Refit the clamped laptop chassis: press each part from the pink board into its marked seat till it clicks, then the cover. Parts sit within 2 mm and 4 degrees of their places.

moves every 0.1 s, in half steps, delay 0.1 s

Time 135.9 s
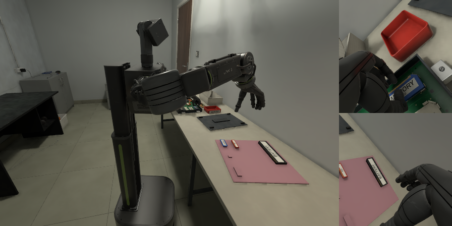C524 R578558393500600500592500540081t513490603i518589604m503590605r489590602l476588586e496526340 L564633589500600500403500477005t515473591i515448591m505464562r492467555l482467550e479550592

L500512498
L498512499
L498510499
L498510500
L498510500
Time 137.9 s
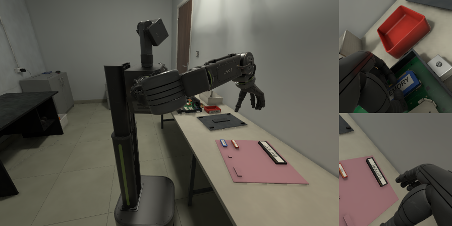C524 R577558393500600500592500540081t513490603i518589604m503590605r489590602l476588586e496526340 L565637589500600500403500477004t515473591i515448592m506464562r492467555l482467550e481550592

L499498502500498500500
L499492502
L498482500
L498472500
L498474499i500500499
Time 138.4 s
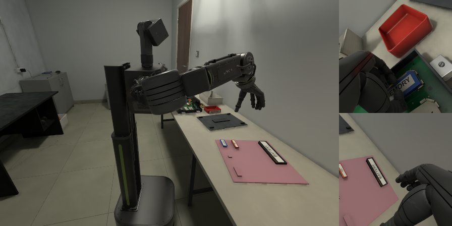C524 R578558393500600500592500540081t513490603i518589604m503590605r489590602l476588586e496527340 L565637589500600500403500476004t515473591i515448592m506464562r492467555l482467550e481550592

L498482499
hold
hold
hold
hold
L500498498
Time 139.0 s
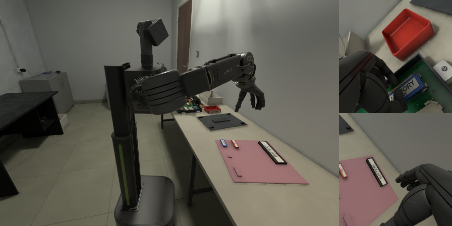C524 R578558393500600500592500540081t513490603i518589604m503590605r489590602l476588586e496526340 L565634589500600500403500476004t515473591i515448591m506464562r492467555l482467550e479550592

L500500498
L501504498
L500508498
L500512498
L498514499
L498514500
L498514500
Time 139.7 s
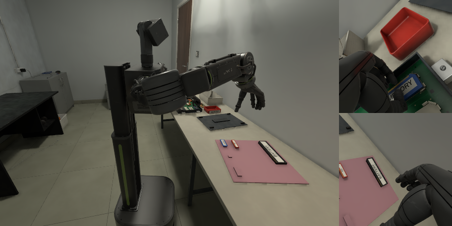C524 R578558393500600500592500540081t513490603i518589604m503590605r489590602l476588586e496527340 L565636589500600500403500476004t515473591i515448591m506464562r492467555l482467550e481550592

L498512500
L498512499
L498512499
L498514499
L498518499
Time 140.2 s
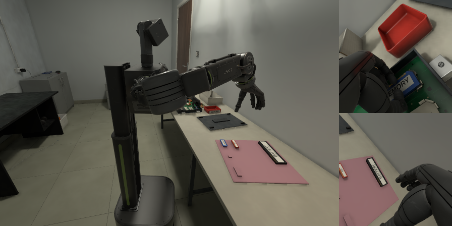C524 R577558393500600500592500540081t513490603i518589604m503590605r489590602l476588586e496526340 L565638589500600500403500476004t515473590i515448591m506464562r492467555l482467550e482550592

L498522499i500500501
L498524500i500500502
L498528500
L498532500
L498536500t500501503i499500503
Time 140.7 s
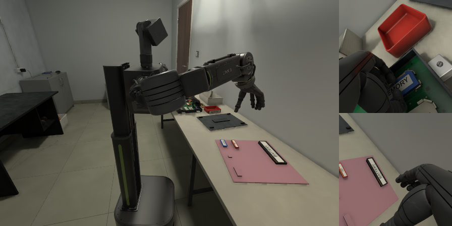C524 R577558393500600500592500540081t513490603i518589604m503590605r489590602l476588586e497526340 L565638589501600500403501476004t514473589i515448590m506464562r492467555l482467550e483551592

L498540500i499500504
L503504503500500500500t501501504
L500504502499500502500i499500505
Lt501502505
hold
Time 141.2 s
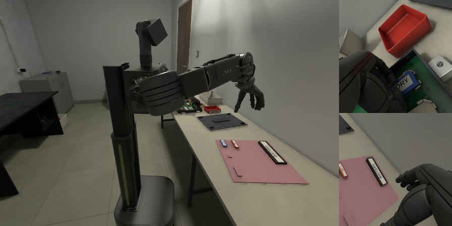C524 R577558393500600500592500540081t513490603i518589604m503590605r489590602l476588586e497527340 L565638589502600500403502475004t514473590i515450591m506464562r492467555l482467550e482551592

hold
Li499497503
R500500502 L498510500500500502500
L498496499501500504500i499497502
L498474499t501501501i499496502
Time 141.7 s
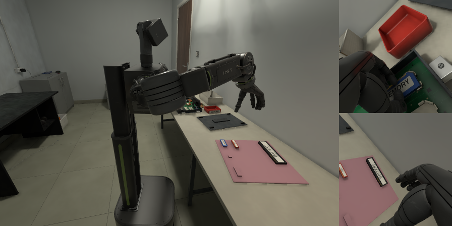C524 R577558393500600500592500540081t513490603i518589604m503590605r489590602l476588586e497526340 L565638589501600500403501476004t514473592i515450592m506464562r492467555l482467550e482550592

L498466499t502501501
L498468500t501500499i500498500
L496482499t500499498i501501498
hold
Li500502498
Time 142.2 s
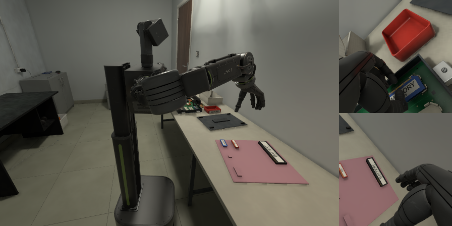C524 R577558393500600500592500540081t513490603i518589604m503590605r489590602l476588586e496527340 L565633589500600500403500476005t515473591i515447593m506464562r492467555l482467550e479549592

hold
L498494499
L499470496
L502448481500502500500t499504500i499496500
L507444438500504500500t499510501i499491500
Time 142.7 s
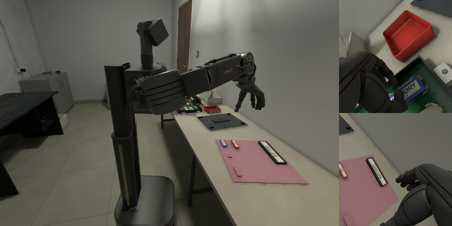C524 R578558393500600500592500540081t513490603i518589604m503590605r489590602l476588586e496527340 L565630588500600500403500476005t515473591i515448592m506464562r492467555l482467550e478549592

L514454391500506500500t498513501i498488500
L520472357500508500500
L522486340500508500500t499505499
L523494334500508498500
L520498332500510498500
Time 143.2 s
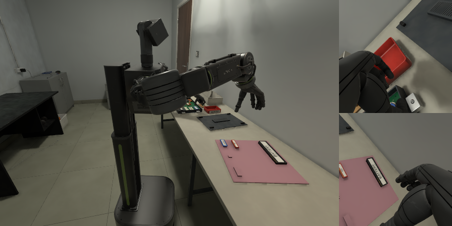C524 R578558393500600500592500540081t513490603i518589604m503590605r489590602l476588586e497526340 L569624562500600500402500480023t513485591i513436592m506464562r492467555l482467550e486550592

L520498332500510498500e613520474
L523498334500510500500e625522463
L523498334500508500500e633518453
L523498334498508500500
L523498334498508500500
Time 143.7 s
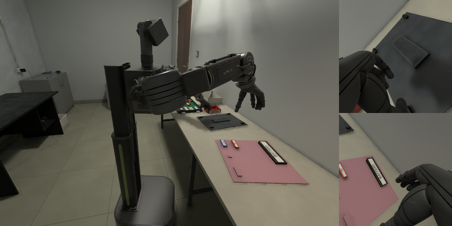C524 R578558393500600500592500540081t513490603i518589604m503590605r489590602l476588586e496526340 L574624532500600500401500486023t513485591i513436592m506464562r492467555l482467550e504554587

L522498332500510500500
L520498332500510500500e627526397
L520498332500510498500e621518381
L520498332498510499500e618490368
L520498332498508499500e613462350
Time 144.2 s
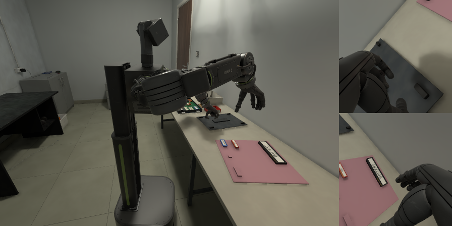C524 R578558393500600500592500540081t513490603i518589604m503590605r489590602l476588586e496526340 L579624495500600500400500493023t513485591i513436592m506464562r492467555l482467550e536559564

L521498334500508500500e603438334
L523498336500508500500e583442329
L523496336500510500500e561454330
L521496342500510498500e540480338
L516496366e523498367
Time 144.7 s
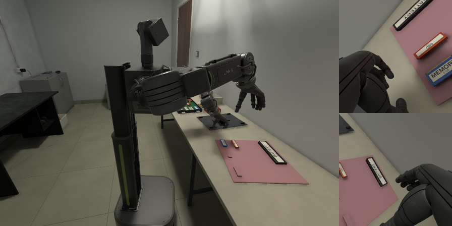C524 R578558393500600500592500540081t513490603i518589604m503590605r489590602l476588586e496526340 L584624461499600501400499499023t513485591i513436592m506464562r492467555l482467550e552549530

L510498399498506499500e511506403
L504498441e504508448
L502498473
hold
hold
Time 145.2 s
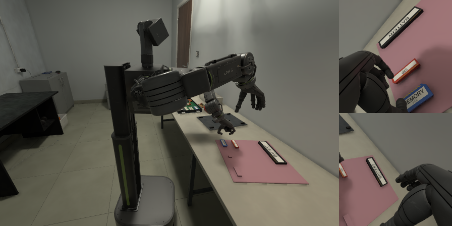C524 R578558393500600500592500540081t513490603i518589604m503590605r489590602l476588586e496526340 L586624448500600500400500501023t513485591i513436592m506464562r492467555l482467550e554549518

hold
hold
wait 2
L499500506
hold
hold
